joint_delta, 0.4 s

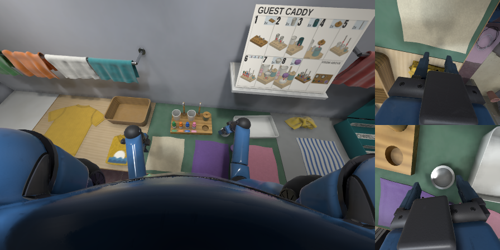R joints 9 1 97 10 -83 -34, 502 -244 90, 28 13 -95, 42 -91 0, 89. L joints 16 -15 121 0 -106 -106, 328 284 126, 0 -1 -100, -100 0 0, 41. Torso joints 794. Base. Camera 95 5 901, 47 3 -88, 7 -100 0

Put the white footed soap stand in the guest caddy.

R521504479504514476500 B500500500
